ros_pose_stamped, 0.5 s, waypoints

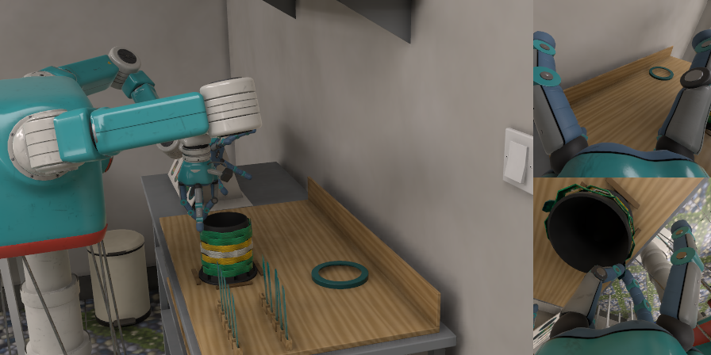R 330 -111 977, -1 2 -100, -97 26 1, 0, tips 0 -4 123, 79 0 120, 0 6 123, -79 0 120. L 511 141 1012, 70 -70 -14, -43 -57 70, 126, tips 0 94 109, 92 0 111, 0 -94 110, -95 0 109. Base. Camera -1 -1533 1492, 31 91 -29, 94 -34 -4
right_pose: {position: {x: 0.3300, y: -0.1105, z: 0.9767}, orientation: {x: -0.610, y: 0.792, z: 0.010, w: 0.002}}
right_gripper: {position: 0.0000}
right_thumb: {thumb_x: 0.0000, thumb_y: -0.0045, thumb_z: 0.1230}
right_index: {index_x: 0.0793, index_y: 0.0000, index_z: 0.1199}
right_middle: {middle_x: 0.0000, middle_y: 0.0061, middle_z: 0.1229}
right_ring: {ring_x: -0.0790, ring_y: 0.0000, ring_z: 0.1203}
left_pose: {position: {x: 0.5109, y: 0.1406, z: 1.0118}, orientation: {x: 0.756, y: -0.004, z: 0.463, w: 0.462}}
left_gripper: {position: 0.1261}
left_thumb: {thumb_x: 0.0000, thumb_y: 0.0938, thumb_z: 0.1087}
left_index: {index_x: 0.0921, index_y: 0.0000, index_z: 0.1105}
left_middle: {middle_x: 0.0000, middle_y: -0.0937, middle_z: 0.1095}
left_ring: {ring_x: -0.0946, ring_y: 0.0000, ring_z: 0.1090}
base: {forward: 0.0000, left: 0.0000, turn_left: 0.000}

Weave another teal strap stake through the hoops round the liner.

right_pose: {position: {x: 0.3300, y: -0.1105, z: 0.9727}, orientation: {x: -0.610, y: 0.792, z: 0.009, w: 0.002}}
right_gripper: {position: 0.0001}
right_thumb: {thumb_x: 0.0000, thumb_y: -0.0018, thumb_z: 0.1209}
right_index: {index_x: 0.0796, index_y: 0.0000, index_z: 0.1200}
right_middle: {middle_x: 0.0000, middle_y: 0.0022, middle_z: 0.1210}
right_ring: {ring_x: -0.0789, ring_y: 0.0000, ring_z: 0.1203}
left_pose: {position: {x: 0.5108, y: 0.1413, z: 1.0118}, orientation: {x: 0.756, y: 0.000, z: 0.465, w: 0.461}}
left_thumb: {thumb_x: 0.0000, thumb_y: 0.0933, thumb_z: 0.1088}
left_index: {index_x: 0.0938, index_y: 0.0000, index_z: 0.1092}
left_middle: {middle_x: 0.0000, middle_y: -0.0940, middle_z: 0.1092}
left_ring: {ring_x: -0.0940, ring_y: 0.0000, ring_z: 0.1090}
base: {forward: 0.0003, left: 0.0000, turn_left: -0.001}
